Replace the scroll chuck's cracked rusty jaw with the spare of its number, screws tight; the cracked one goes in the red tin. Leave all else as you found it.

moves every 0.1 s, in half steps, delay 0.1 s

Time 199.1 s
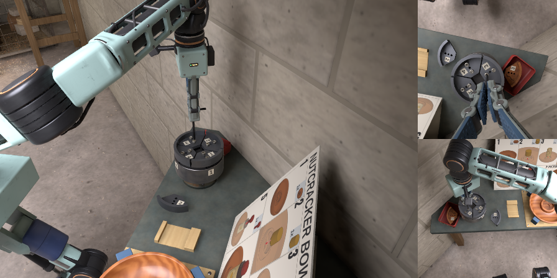C539 R491621426500600500476500597003e438569358

R500504502500486500500
R500504500500496500500
R500508500
R500510500
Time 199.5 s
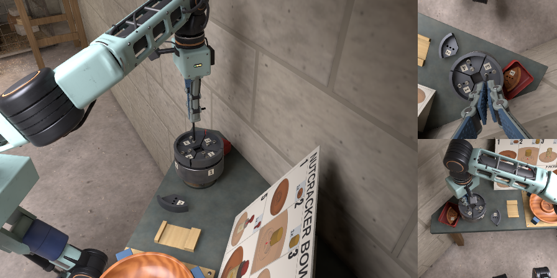C539 R491621426500600500465500594003e439570357

R500512500
hold
hold
R500502498
R500494500e502504502
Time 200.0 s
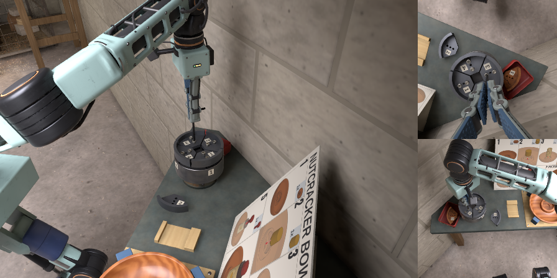C539 R491621426501600500465500594003e439570357

R500490500
R500490500
R500492500
hold
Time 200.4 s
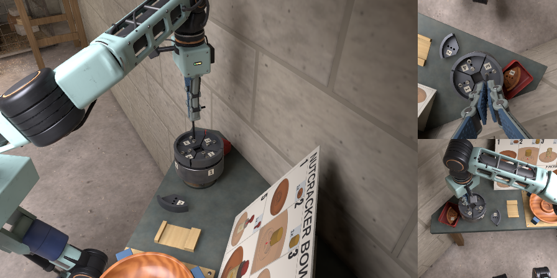C539 R491620426500600500465500594003e439570358

hold
hold
R500506500
R500512500
R500512500
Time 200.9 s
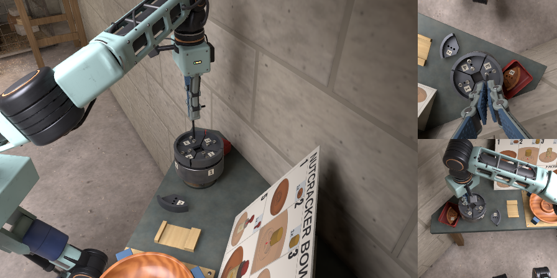C539 R491620426500600500465500594003e439570358

R500508500
R500506498
R500508500500498500500
hold
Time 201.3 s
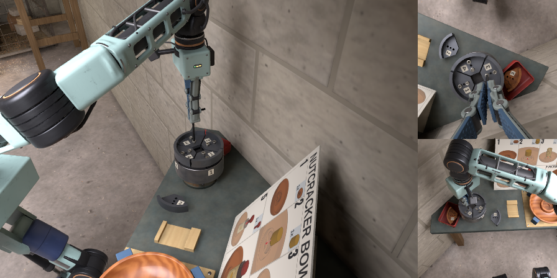C539 R491622426500600500465500594003e439571357

R500504500
hold
hold
R502504500500550500500
R502504498500600500500e492482501
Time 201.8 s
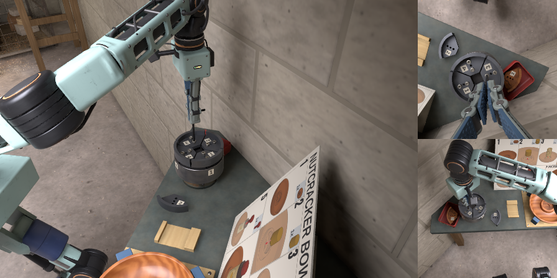C539 R491622426500600500464500593003e439571357

R500504498500616500500
R500504498500618500500e487478502
R500504498500618500500
R500504500500618500500e485474503
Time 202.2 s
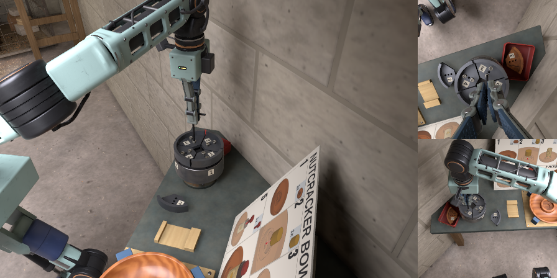C539 R491622425500600500543500590003e437566357

R498504500500618500500
R498504500500618500500e484472507
R498504502500618500500
R500504502500618500500
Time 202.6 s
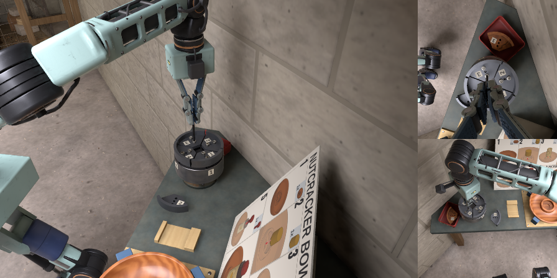C539 R491622425500600500597500524003e433560359

R500504502500618500500e483472513
R500504502500616500500
R500504502500618500500e483474515
R499504504500618500500
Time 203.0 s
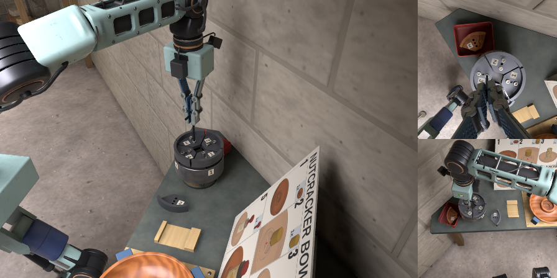C539 R490622425500600500580500440003e429553362

R499504504500616500500
R499504504500618500500e482476521
R501504504500616500500
R502504502500618500500e484480521
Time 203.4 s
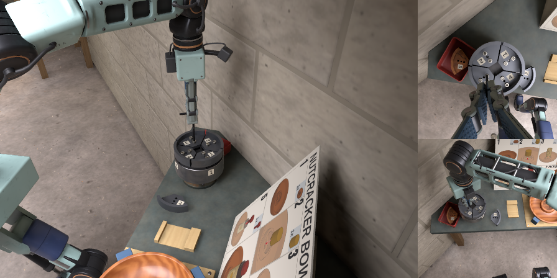C539 R490622425500600500492500400003e424547368

R502504502500616500500
R502504502500618498500
R502504502500618500500e484482523
R502504502500618500500
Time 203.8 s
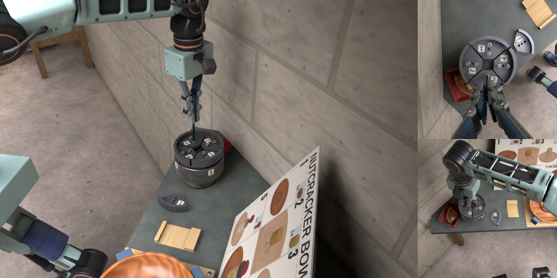C539 R490622426500600500425500434003e421543372

R502504502500616500500e488488522
R502502502500606500500
R502496500500562500500
R500488502500506500500
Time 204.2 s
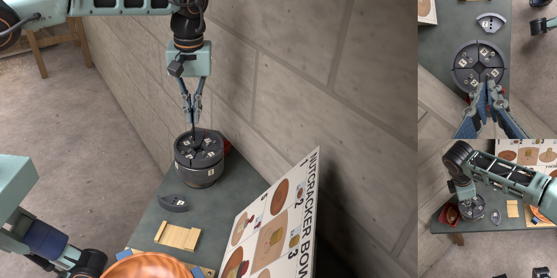C539 R491622426500600500402499520003e418540377

R500488502500448498500
R498494500500406498500e510508479
R498500498500390500500
R498500498500388500500
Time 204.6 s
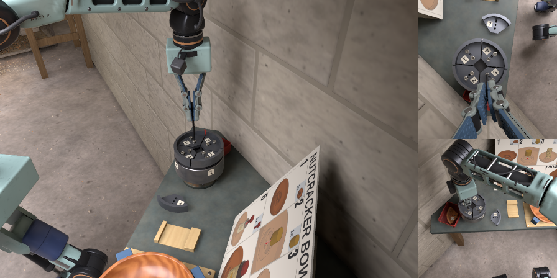C539 R490621426500600500401500484003e419541375

R498500500500388500500e518518477
R498500500498388500500
R500502498498386500500
R498500498500386500500e521524475
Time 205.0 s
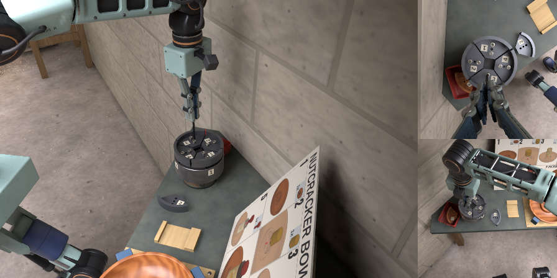C539 R490621426500600500448500415003e422544370

R500500498500384500500
R500502498500388500500
R500500500500388500500e522526482
R500500498498386500500
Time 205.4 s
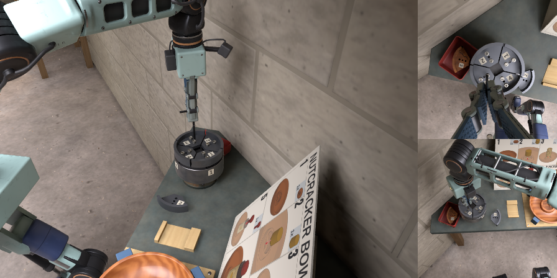C539 R490621425500600500530500405003e426549365

R503502496498388500500e521528484
R502502500500386500500
R502500498500386500500
R502500500500386500500e518530489
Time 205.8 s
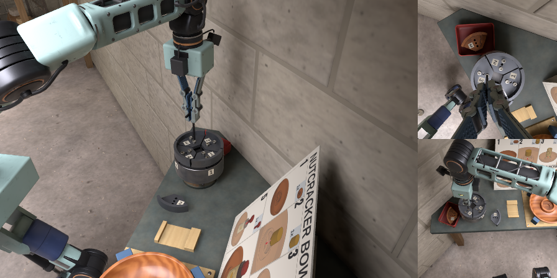C539 R490621425500600500592500461003e430555361

R502500500500386500500
R502502500498386500500e520532491
R502500502500388500500
R502500502500386500500
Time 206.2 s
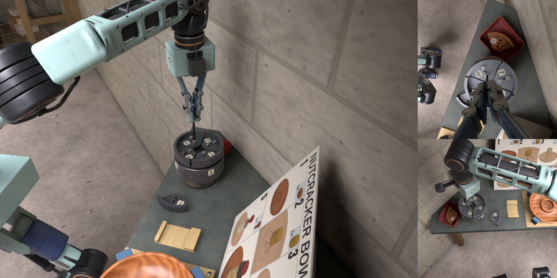C539 R491621425500600500584500555003e435563358

R502500502500386500500e513526496
R500500502500386498500
R500502502500388500500e515528497
R500500502500392500500
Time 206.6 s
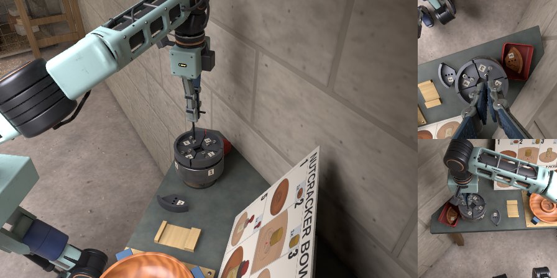C539 R491621425500600500513500599003e438568358

R502502502500424500500
R500502500500462500500
R500504500500486500500
R500506500
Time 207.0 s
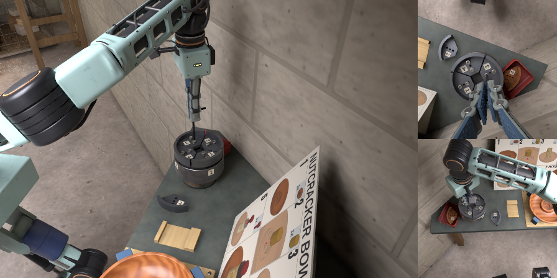C539 R491621426499600500466500594003e439570358

R500508500
R500510500
hold
R500504500
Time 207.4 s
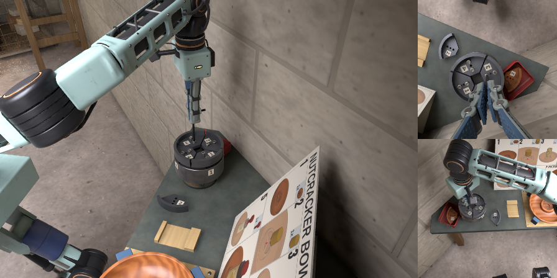C539 R491622426500600500465500594003e439571357

hold
R500504500500500500500
R500504500500508500500e502508498
R500504500500548500500e498498500
R500504498500594500500
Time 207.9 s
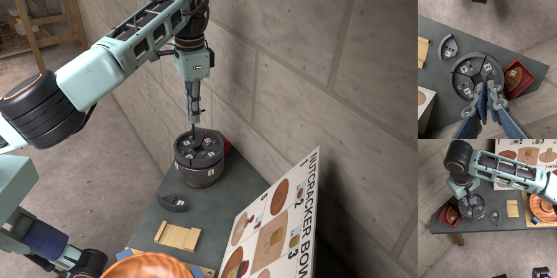C539 R491622426500600500480500598003e439571357

R500504498500614500500e488478500
R500504498500618500500
R500504500500618500500e487476504
R500504500500618500500
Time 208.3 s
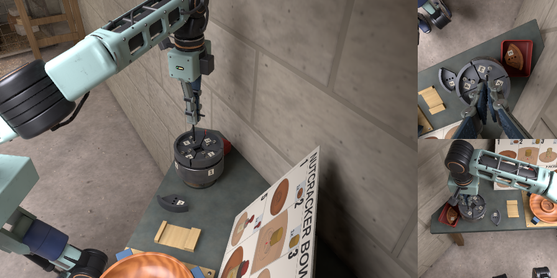C539 R491622425500600500562500578003e436565357

R500504500500618500500
R498504500500618500500e485474505
R498504502500618500500
R500504502500618500500
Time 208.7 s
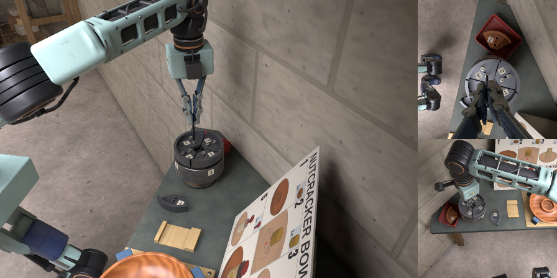C539 R490622425500600500599500513003e433560359

R500504502500618500500e483472513
R500504502500618500500
R500504502502616500500
R499504504500618500500e481474515
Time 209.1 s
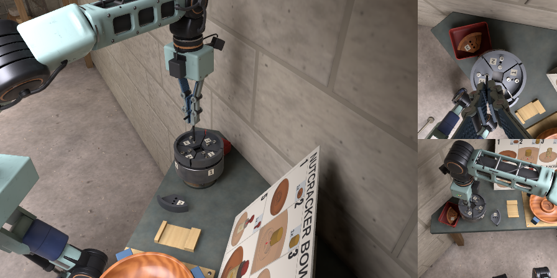C539 R490623425500600500564500423003e428552363

R499504504500618500500
R499504504500618500500
R502504502500616500500e482478521
R502504502500616500500
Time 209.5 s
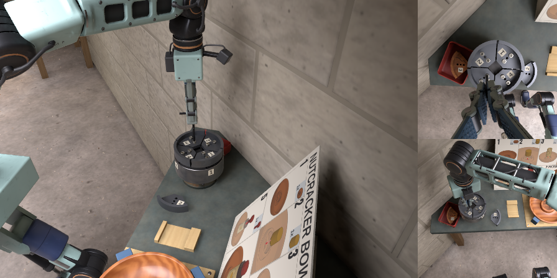C539 R490623425500600500492500400003e425548366

R502504502500616500500e484482521
R502504502500616500500
R502504502500618500500
R502504502500616500500e486484524
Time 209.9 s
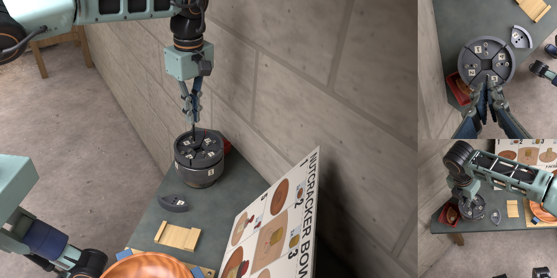C539 R490623426499600501412500453003e421543373

R502504502498616500500
R502504500500608500500
R502496500500562500500
R500488502500504500500
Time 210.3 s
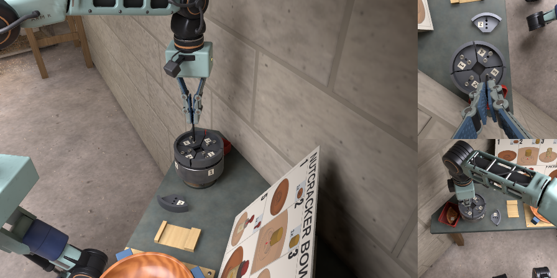C539 R491623426500600500402500522003e418540377

R500488502498448500500e506506487
R498496500500406498500e512512476
R500500498500390500500
R498500498500388500500
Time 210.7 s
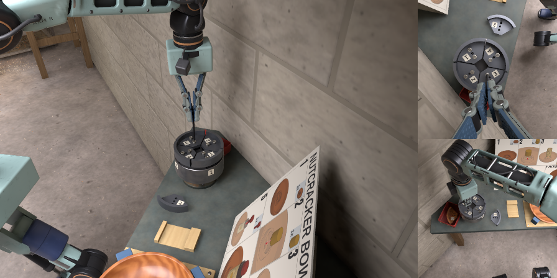C539 R490621426500600500407500464003e420542374

R498500500500386500500e517516475
R498500500500388500500
R500500498500386500500e519522475
R498500498500386500500
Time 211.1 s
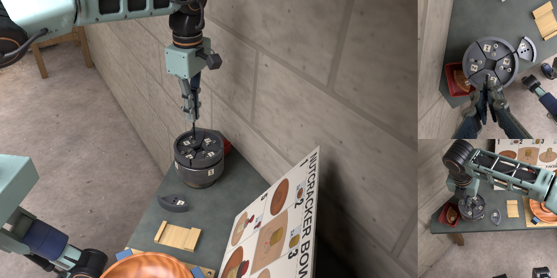C539 R490621426500600500457500410003e422544370

R501502496500386500500
R500502498498388500500e520526479
R500500500498386500500
R500500498500386500500
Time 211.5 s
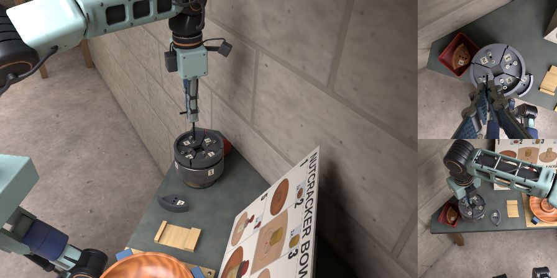C539 R490621425500600500541500409003e426549365

R502500498500386500500e522528482
R502502498500386500500
R502502500500386500500e521530487
R502500500500386500500
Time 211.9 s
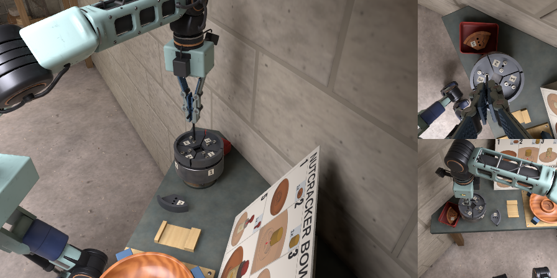C539 R490621425500600500596500471003e430555361

R502500500498386500500e518530491
R502500500498386500500
R502500500500386500500e516528493
R502500502500386500500
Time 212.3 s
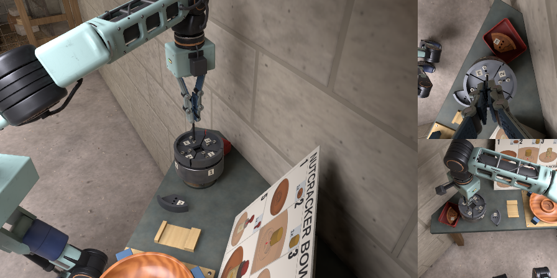C539 R491621425499600500578500563003e435563358

R502500502500386498500e515528495
R501500504500384500500
R500502500500384500500e513524498
R500502502500394500500
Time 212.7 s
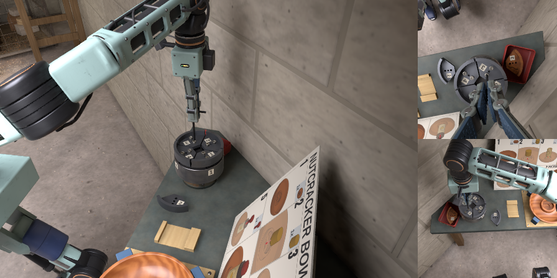C539 R491621426500600500512500599003e437567358

R500502500500428500500e509518497
R500502502500460500500
R500504500500484500500
R500504502
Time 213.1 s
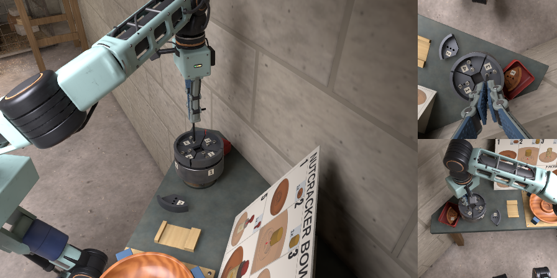C539 R491622426500600500465500594003e439571358

R500508500
R500510500
R500508500
hold
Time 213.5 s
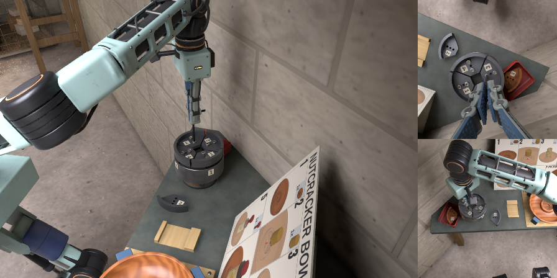C539 R491623426500600500465500594003e440571357

hold
R500504500500546500500
R500504498500592500500e492486499
R500504498500610500500
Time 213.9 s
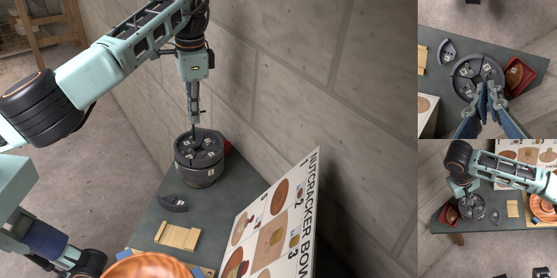C539 R491623426500600500487500599003e439570357

R500504498500612500500
R500504500500612500500e487478502
R500504500500610500500
R500506500500610500500e487478504
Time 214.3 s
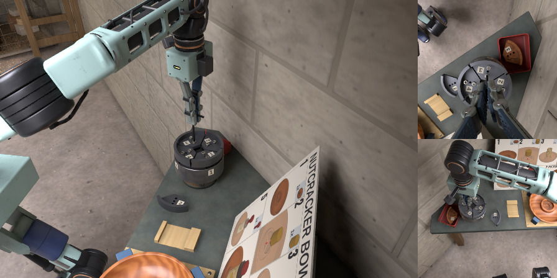C539 R491623425500600500565500576003e436566357

R498506500500610500500
R498504500500610500500
R498504502500612500500e484474507
R498504502500610500500
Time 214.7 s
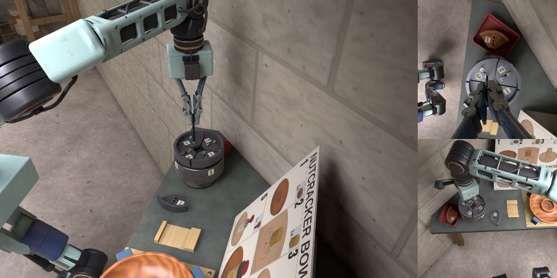C539 R490623425500600500600500494003e432558359

R500506502500610500500
R500506502500610500500e485476514
R500506502500610500500
R500506502502612500500
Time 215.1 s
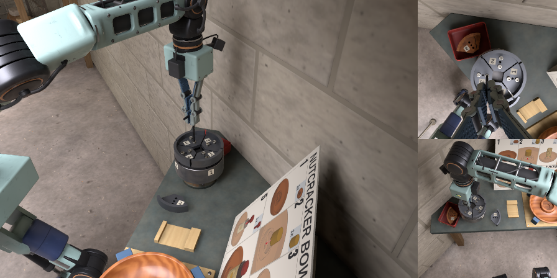C539 R490623425500600500562500422003e428552362

R500506502502610500500e485478518
R501506504500610500500
R501506504500608500500e486480520
R501506504500610500500
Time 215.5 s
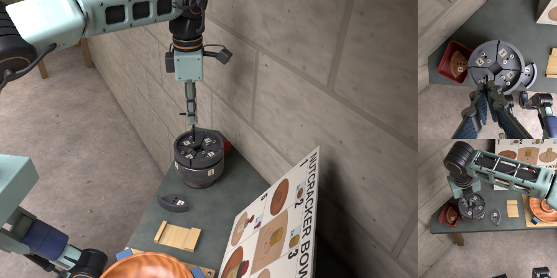C539 R490623425500600500495500400003e426548366

R502506502500604500500
R502506502500582500500
R502504502500556500500e493494507
R502504502500544500500
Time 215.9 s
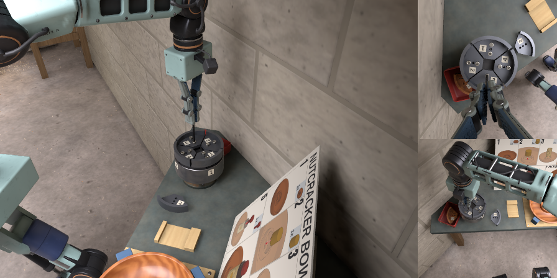C539 R490623426500600500433499426003e422544371

R502504500502542500500
R500504500502542498500
R500504502500542498500
R502504502500542500500
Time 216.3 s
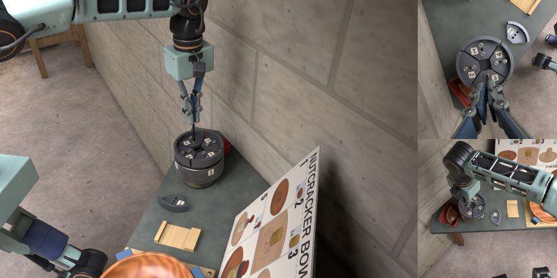C539 R490623426500600500411500454003e421542373

R502504502500540502500
R502504500500532500500
R500504500500520500500e500500498
R500504500500516500500
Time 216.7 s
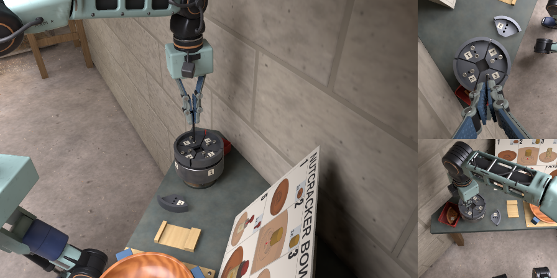C539 R490623426500600500404500473003e420542374

R500504500500516500500
R500500500500498500500
hold
hold
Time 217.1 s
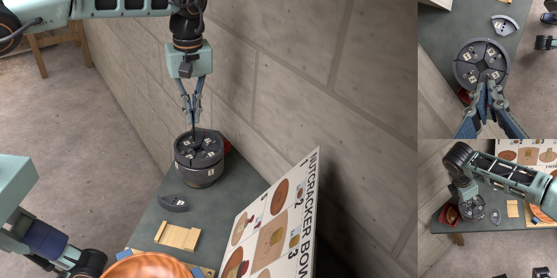C539 R490623426500600500403500476003e420542374

hold
hold
R500500500500478500500
R500500500500460500522
R500500500500472500500
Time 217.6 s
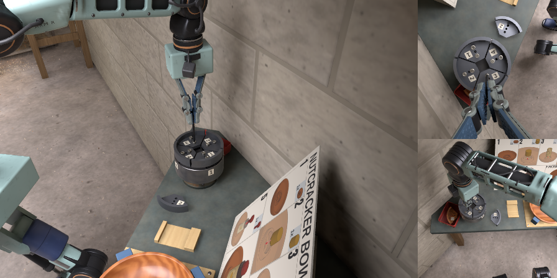C539 R490623426500600500408500461007e420542373

hold
hold
hold
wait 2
Re489490518
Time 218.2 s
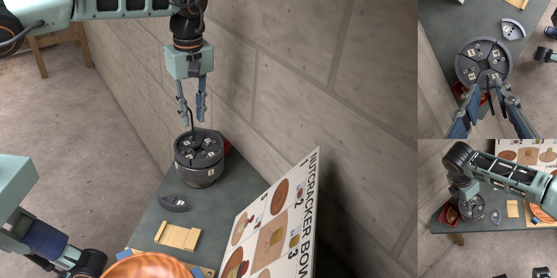C539 R490623426500600500409500458028e420542373

Re480480533
R500498502500498500500e479480537
Re481484535
Re481486535
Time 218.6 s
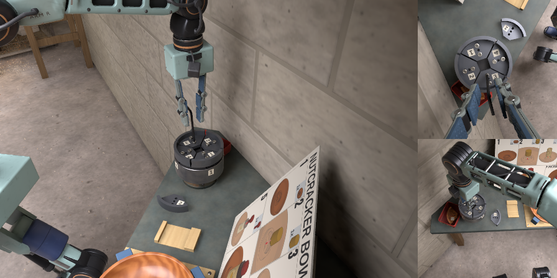C539 R490623426500600500410500457028e416538380

Re481488535
Re482490533
Re484492534
Re486492534
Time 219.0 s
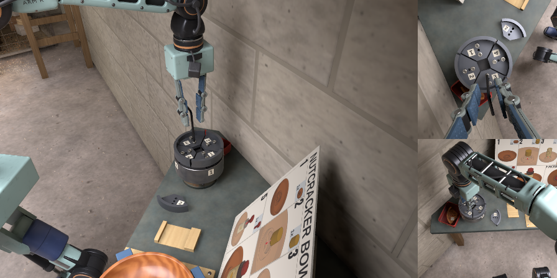C539 R490623426500600500410500457028e413537386

Re486494532
R497480506
R491446515
R488438510493488495500
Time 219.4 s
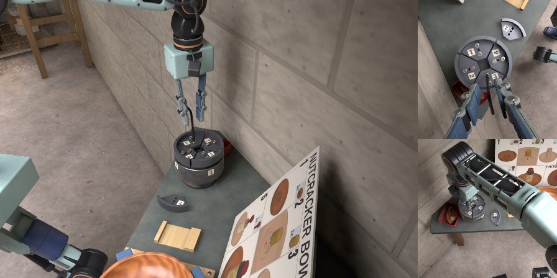C539 R490621426500600500410500457028e411535392

R485462495484468489500
R482486485478456486500
R483494481479452484500
R485498481479450484500
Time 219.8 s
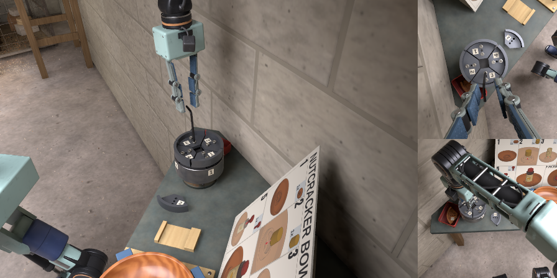C539 R486612426510599489423501436028e401530392

R485502483479448484500
R486506487483448483500
R488512490487448481500
R489518492489448482500
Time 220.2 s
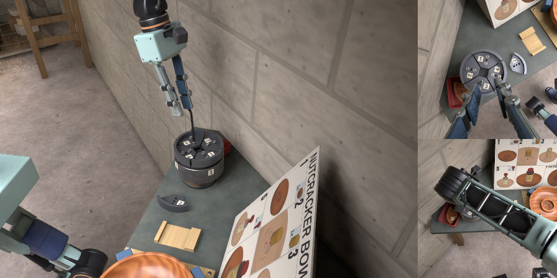C539 R483613422528594483453498412028e389524390

R491522496493448484500
R490524498495448485500
R492526499495446483500
R490528500497444483500
